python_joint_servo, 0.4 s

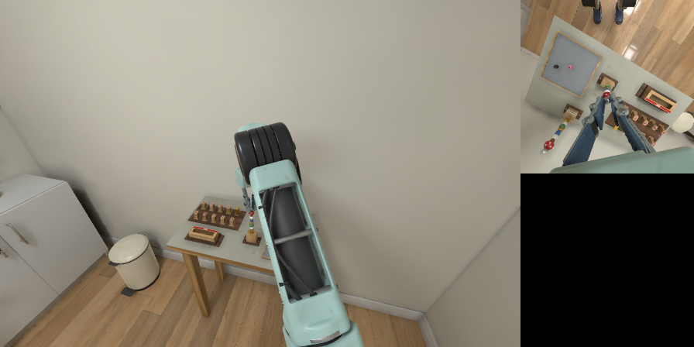R joints -8 43 -15 73 12 65 -24, 627 -7 210, 0 0 -100, -27 96 0, 15. Torso joints 394. Base. Camera 7 113 754, 83 -21 -52, -25 -97 0
arm.servo_j([-0.147, 0.756, -0.266, 1.280, 0.201, 1.136, -0.410])
arm.gripper.move(0.015)
torso.move(0.394)
base.move(0.000, 0.000, 0.000)

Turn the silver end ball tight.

arm.servo_j([-0.277, 0.796, -0.496, 1.274, 0.376, 1.168, 0.440])
arm.gripper.move(0.012)
